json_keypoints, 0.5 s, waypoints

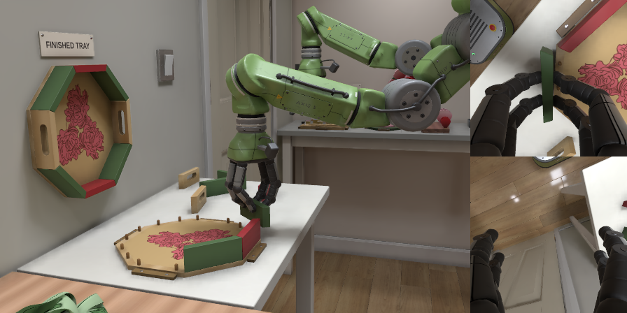R 474 -223 202, 0 0 -100, 34 94 0, 126, tips 18 -74 147, 18 74 147, -18 74 147, -18 -74 147. L 482 324 65, 0 -1 -100, 71 71 -1, 7, tips 19 9 146, 18 -13 146, -18 -12 146, -18 11 146. Base. Camera 187 1211 351, 34 -92 -20, -94 -35 -2
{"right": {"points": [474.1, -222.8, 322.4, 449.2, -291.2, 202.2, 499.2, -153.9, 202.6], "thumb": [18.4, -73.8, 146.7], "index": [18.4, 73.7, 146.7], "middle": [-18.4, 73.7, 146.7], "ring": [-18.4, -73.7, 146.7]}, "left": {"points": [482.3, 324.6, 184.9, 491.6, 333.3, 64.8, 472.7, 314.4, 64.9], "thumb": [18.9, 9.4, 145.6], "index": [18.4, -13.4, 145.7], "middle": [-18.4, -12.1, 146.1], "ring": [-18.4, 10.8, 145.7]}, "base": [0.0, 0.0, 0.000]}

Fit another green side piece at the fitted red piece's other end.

{"left": {"points": [486.5, 328.9, 183.3, 493.5, 335.5, 63.3, 479.3, 321.4, 63.3], "thumb": [18.7, -22.4, 123.5], "index": [18.4, 32.3, 111.1], "middle": [-18.4, 34.3, 109.7], "ring": [-18.4, -33.5, 111.4]}}
